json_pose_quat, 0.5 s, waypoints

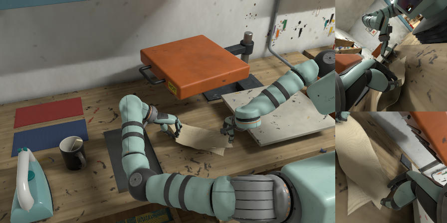R 491 70 32, 2 0 -100, 99 -17 2, 30, tips 13 18 104, 18 61 106, 3 61 105. L 534 268 63, -5 -30 -95, 13 94 -31, 0, tips 13 -32 104, 18 -45 105, 3 -45 105. Camera -271 556 832, 75 -24 -61, -32 -95 -1
{"right": {"position": [0.491, 0.070, 0.032], "rotation": [0.006, 0.765, 0.645, 0.008], "gripper": 0.030, "thumb": [0.013, 0.018, 0.104], "index": [0.018, 0.061, 0.106], "middle": [0.003, 0.061, 0.105]}, "left": {"position": [0.534, 0.268, 0.063], "rotation": [0.012, -0.070, -0.985, 0.154], "gripper": 0.000, "thumb": [0.013, -0.032, 0.104], "index": [0.018, -0.045, 0.105], "middle": [0.003, -0.045, 0.105]}}

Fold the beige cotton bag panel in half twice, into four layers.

{"right": {"position": [0.491, 0.070, 0.011], "rotation": [0.006, 0.765, 0.644, 0.008], "gripper": 0.033, "thumb": [0.013, 0.016, 0.104], "index": [0.018, 0.062, 0.106], "middle": [0.003, 0.062, 0.105]}, "left": {"thumb": [0.013, -0.037, 0.102], "index": [0.018, -0.041, 0.104], "middle": [0.004, -0.043, 0.104]}}
